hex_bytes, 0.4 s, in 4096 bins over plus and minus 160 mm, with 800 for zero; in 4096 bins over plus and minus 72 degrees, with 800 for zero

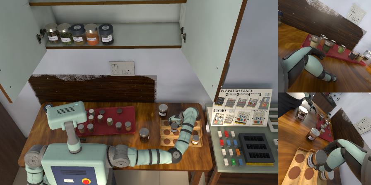R 189 1349 956, -1 100 1, -88 -1 48, 40, tips 12 9 105, 18 63 105, 3 61 106. L -458 1518 924, 92 34 21, 22 0 -98, 66, tips 13 0 105, 18 -79 106, 3 -78 105. Base. Camera 2267, -3 73 69, 100 4 0

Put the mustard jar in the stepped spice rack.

808693A4B7FF7F97B0B028008008008008008008008008008008008008008008002DC800800800800800800800800800800800800
